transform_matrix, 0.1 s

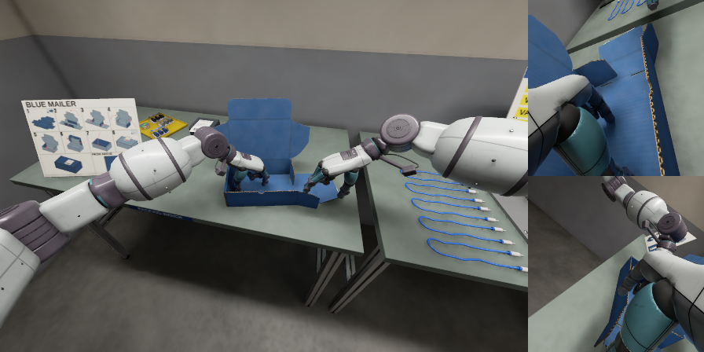R 612 -189 114, 0 19 -98, -1 98 19, 66, tips 22 -2 153, 21 115 154, 8 54 93. L 721 42 22, 0 0 -100, -38 92 0, 53, tips 21 -7 153, 21 -106 154, 8 -54 92. Base. Camera 199 -1 584, 72 0 -70, 0 -100 0
right matrix: -1.000 -0.006 0.000 0.612 -0.006 0.981 0.194 -0.189 -0.001 0.194 -0.981 0.114; gripper: 0.066; thumb: 0.022 -0.002 0.153; index: 0.021 0.115 0.154; middle: 0.008 0.054 0.093
left matrix: -0.923 -0.385 0.004 0.721 -0.385 0.923 -0.004 0.042 -0.002 -0.005 -1.000 0.022; gripper: 0.053; thumb: 0.021 -0.007 0.153; index: 0.021 -0.106 0.154; middle: 0.008 -0.054 0.092
base: 0.000 0.000 0.000

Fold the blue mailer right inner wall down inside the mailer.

right matrix: -1.000 -0.006 -0.010 0.607 -0.008 0.979 0.204 -0.195 0.008 0.204 -0.979 0.087; gripper: 0.053; thumb: 0.022 0.009 0.153; index: 0.021 0.105 0.154; middle: 0.009 0.054 0.092
left matrix: -0.923 -0.384 -0.012 0.721 -0.384 0.923 0.019 0.044 0.004 0.022 -1.000 0.004; gripper: 0.052; thumb: 0.021 -0.009 0.153; index: 0.022 -0.108 0.155; middle: 0.009 -0.054 0.091
